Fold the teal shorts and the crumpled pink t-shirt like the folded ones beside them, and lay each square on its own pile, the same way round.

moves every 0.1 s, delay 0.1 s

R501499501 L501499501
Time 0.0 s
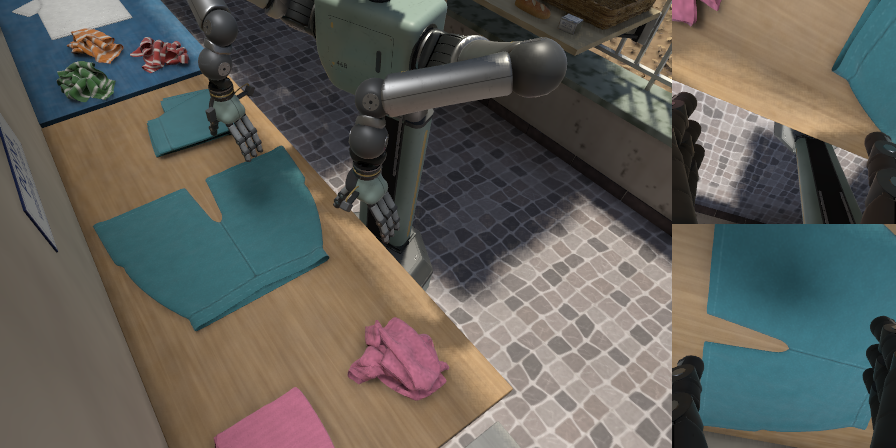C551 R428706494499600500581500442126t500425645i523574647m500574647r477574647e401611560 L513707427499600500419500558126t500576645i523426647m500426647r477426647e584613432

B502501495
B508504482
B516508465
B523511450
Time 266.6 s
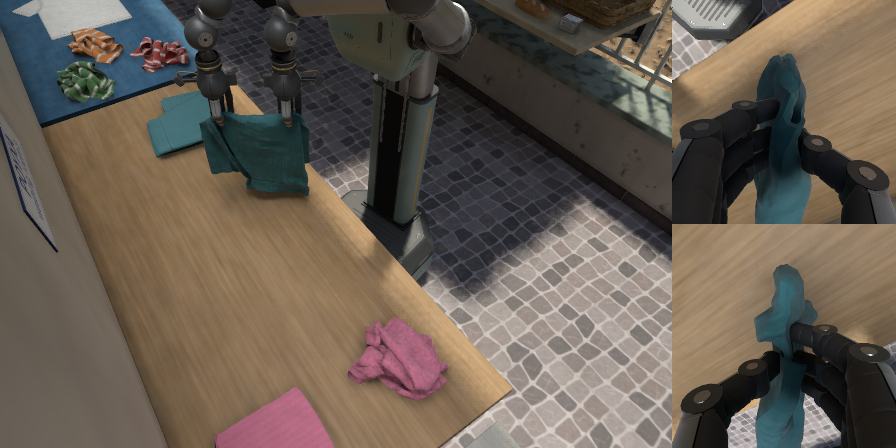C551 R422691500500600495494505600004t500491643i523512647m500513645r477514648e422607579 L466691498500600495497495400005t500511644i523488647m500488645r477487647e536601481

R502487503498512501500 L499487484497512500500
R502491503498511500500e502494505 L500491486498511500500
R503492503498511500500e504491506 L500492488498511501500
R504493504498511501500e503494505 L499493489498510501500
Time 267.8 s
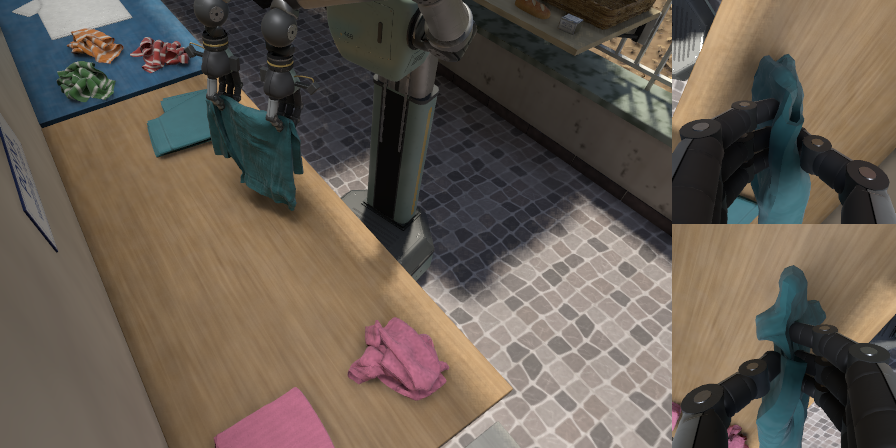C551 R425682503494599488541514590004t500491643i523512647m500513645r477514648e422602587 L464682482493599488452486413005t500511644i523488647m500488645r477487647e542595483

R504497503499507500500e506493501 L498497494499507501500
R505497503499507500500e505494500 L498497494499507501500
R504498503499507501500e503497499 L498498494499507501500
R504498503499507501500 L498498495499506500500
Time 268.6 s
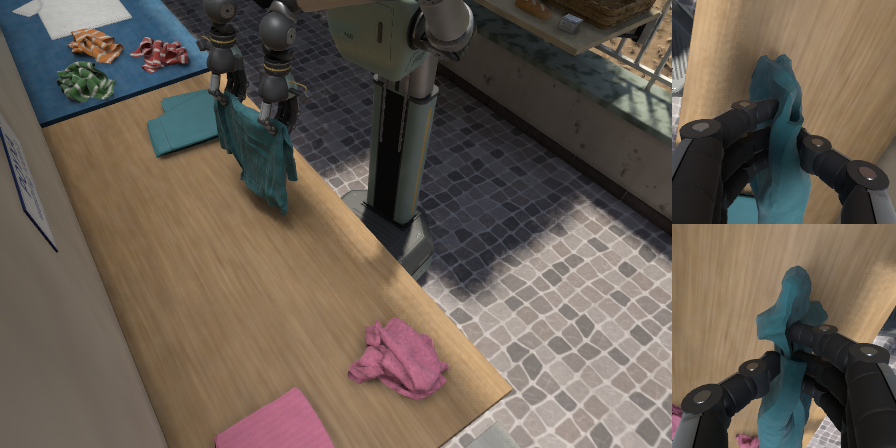C551 R427681505489599487557517580004t500491643i523512647m500513645r477514648e424599588 L461681476489599487436483425005t500511644i523488647m500488645r477487647e543595483

R502499502
L501498501500501500500
hold
hold
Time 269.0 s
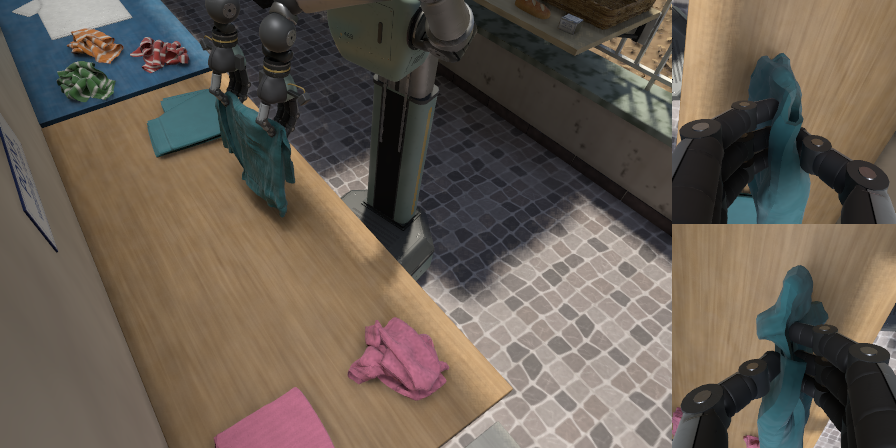C551 R428681506489599487561517578004t500491643i523512647m500513645r477514648e424599589 L460681475488598487433483428005t500511644i523488647m500488645r477487647e543594483

hold
hold
R501498501500500501500 L501499501
B499495496
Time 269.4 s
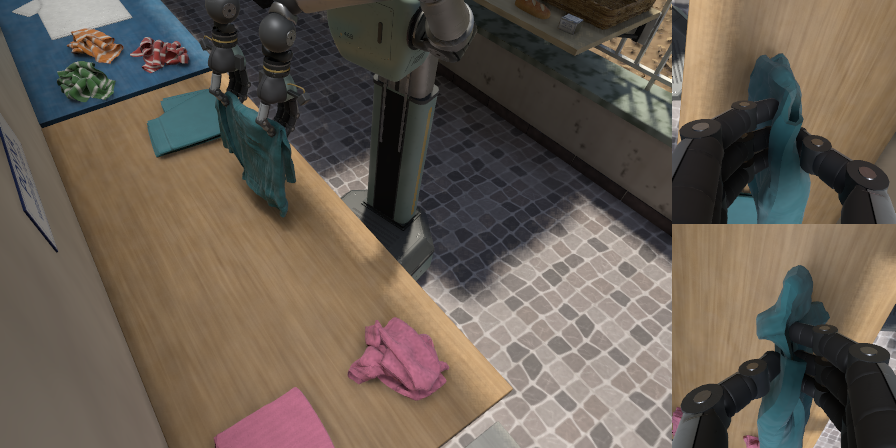C551 R428681505489599487561517578004t500491643i523512647m500513645r477514648e424599589 L460681475488598487433483428005t500511644i523488647m500488645r477487647e543594483

B497485490
B495473482
B493462475
B491453468
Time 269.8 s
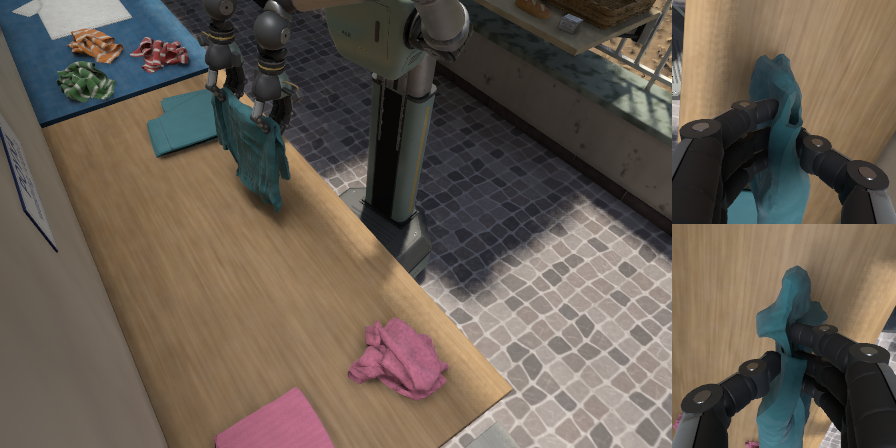C551 R423681512487598488563517576004t500491643i523512647m500513645r477514648e420599597 L455681481487598488431483430005t500511644i523488647m500488645r477487647e537594488

B489445463
R501499503 B488441459
B487438457
B487438457
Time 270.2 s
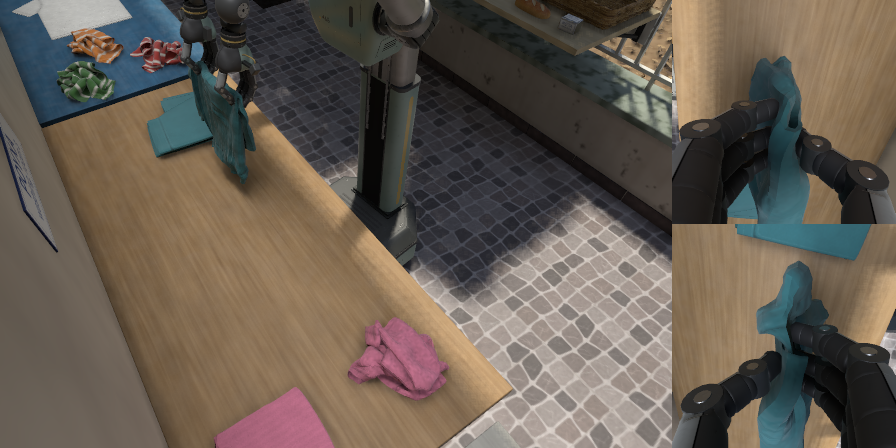C551 R400681546487598489571518568004t500491643i523512647m500513645r477514648e408599629 L428681511487598489424483438005t500511644i523488647m500488645r477487647e511594508

B487438457
B488441458
B489446462
B491454468
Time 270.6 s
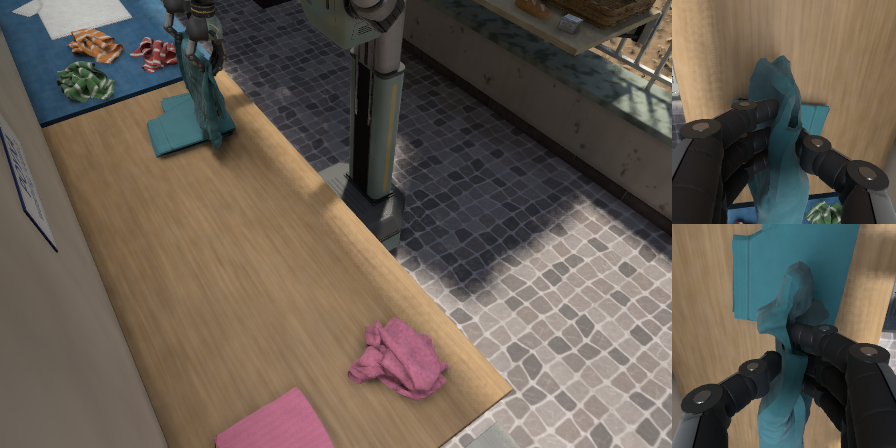C551 R378681592485598491580518558004t500491643i523512647m500513645r477514648e397599676 L401681553485598491416483449005t500511644i523488647m500488645r477487647e480594541

B493462474
B495474482
B497485490
hold
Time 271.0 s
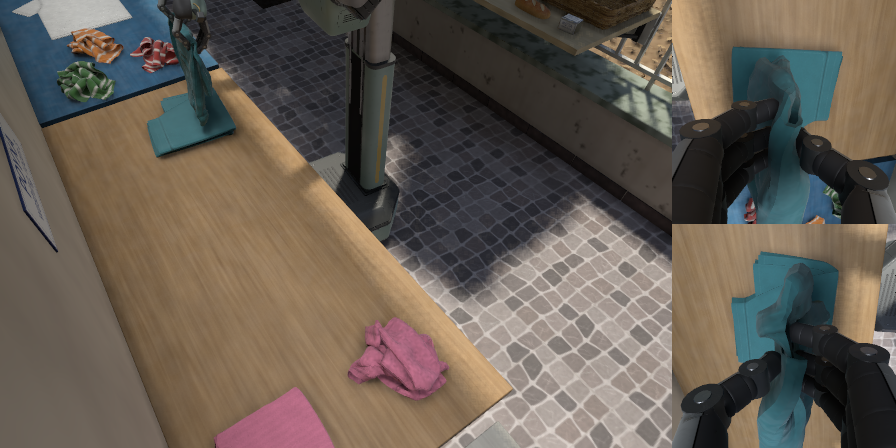C551 R369681615485598491583518552004t500491643i523512647m500513645r477514648e395599693 L390681575485598491412483455005t500511644i523488647m500488645r477487647e471594553

hold
hold
hold
hold
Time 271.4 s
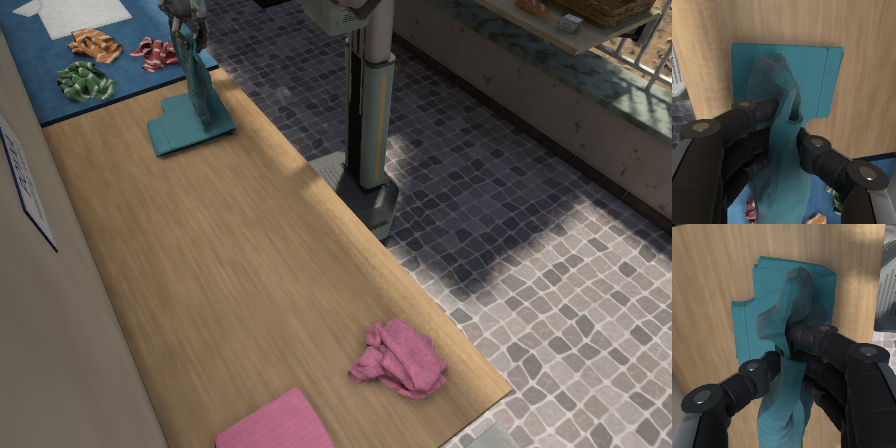C551 R370681614484598492584517552004t500491643i523512647m500513645r477514648e395599694 L390681574484598492412483455005t500511644i523488647m500488645r477487647e470594554

hold
hold
hold
hold
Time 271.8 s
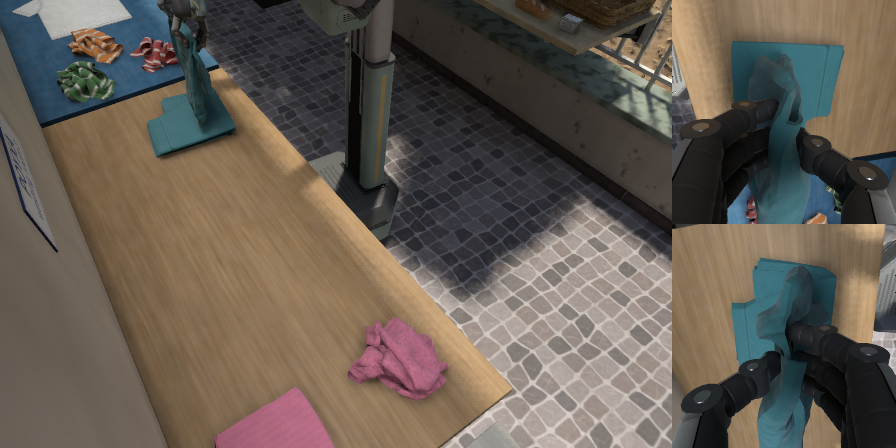C551 R369681616484598492584518552004t500491643i523512647m500513645r477514648e394599695 L389681576485598492412483456005t500511644i523488647m500488645r477487647e470594554

hold
hold
hold
hold
